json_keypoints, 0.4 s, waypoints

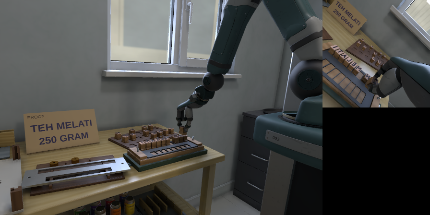R 104 -424 112, 3 0 -100, 2 -100 0, 8, tips 16 30 124, 16 62 125, 6 45 63. Base. Camera 668 214 365, -56 -80 -20, -82 56 5
{"arm": {"points": [100.1, -423.4, 231.9, 104.1, -409.8, 111.9, 104.6, -438.1, 112.0], "thumb": [16.1, 30.3, 124.0], "index": [15.9, 62.4, 125.1], "middle": [6.5, 44.9, 63.0]}, "base": [0.0, 0.0, 0.000]}

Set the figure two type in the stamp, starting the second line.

{"arm": {"points": [88.8, -402.7, 223.8, 92.8, -392.8, 103.9, 92.7, -412.8, 103.9], "thumb": [17.3, 40.0, 121.2], "index": [17.1, 53.4, 122.5], "middle": [6.5, 45.0, 63.0]}, "base": [-0.1, 0.0, 0.000]}
